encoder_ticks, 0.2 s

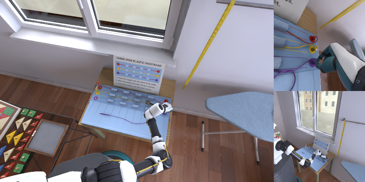R joints -5 46 84 7 -70 62, 343 -620 34, -18 -12 -98, 51 -86 1, 0, tips 15 38 123, 16 54 125, 6 44 70, -10 41 62, -21 40 57. Torso joints 359. Base. Camera 14 -294 1118, 46 -13 -88, -28 -96 -1
1988,2573,3003,2123,1257,2756,0,15,38,123,16,54,125,6,44,70,-10,41,62,-21,40,57,359,0,0,2048

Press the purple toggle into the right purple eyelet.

1990,2564,2990,2124,1264,2751,0,15,43,122,17,48,123,6,43,69,-10,41,61,-21,40,56,359,0,0,2048
